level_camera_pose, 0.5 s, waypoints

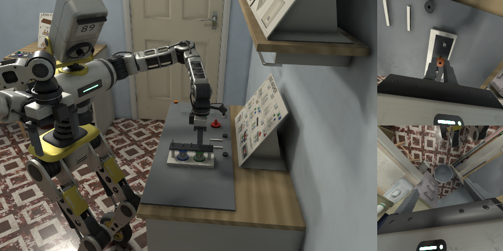R -343 459 710, 0 100 0, 49 0 87, 110. L 59 663 1045, 0 100 0, -9 0 -100, 18. Base. Camera 1539, 1 50 87, 100 -2 0
R414615427500600500549500587110 L515666511500600500491500400018 B500500500

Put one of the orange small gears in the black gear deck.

L515669511500600500491500400010
